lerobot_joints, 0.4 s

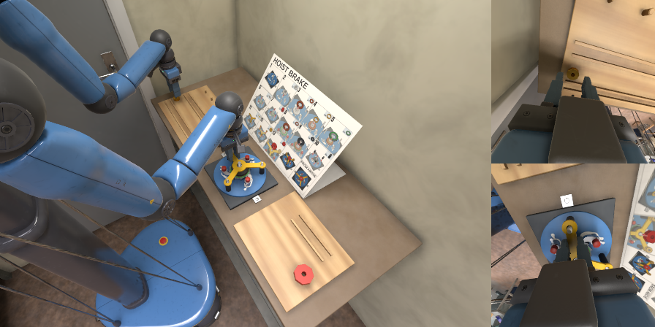R joints -29 11 91 0 -102 -62, 455 -11 74, 0 0 -100, 100 0 0, 17. L joints 33 8 93 0 -100 -29, 419 438 59, 0 0 -100, 8 -100 0, 38. Torso joints 802. Base. Camera 210 -524 790, 30 52 -80, 86 -51 -1
{"right_j1.pos": -28.5, "right_j2.pos": 11.4, "right_j3.pos": 90.5, "right_j4.pos": 0.1, "right_j5.pos": -102.0, "right_j6.pos": -61.7, "right_grip.pos": 19, "left_j1.pos": 33.4, "left_j2.pos": 7.8, "left_j3.pos": 92.7, "left_j4.pos": 0.1, "left_j5.pos": -100.5, "left_j6.pos": -29.0, "left_grip.pos": 41, "t1.pos": 802.4, "forward.pos": 0.0, "left.pos": 0.0, "turn_left.pos": 0.0}

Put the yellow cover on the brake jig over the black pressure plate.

{"right_j1.pos": -28.7, "right_j2.pos": 11.0, "right_j3.pos": 90.1, "right_j4.pos": -0.3, "right_j5.pos": -100.1, "right_j6.pos": -61.7, "right_grip.pos": 10, "left_j1.pos": 33.3, "left_j2.pos": 7.9, "left_j3.pos": 92.4, "left_j4.pos": 0.0, "left_j5.pos": -100.3, "left_j6.pos": -28.9, "left_grip.pos": 41, "t1.pos": 802.6, "forward.pos": -0.1, "left.pos": -0.1, "turn_left.pos": 0.0}
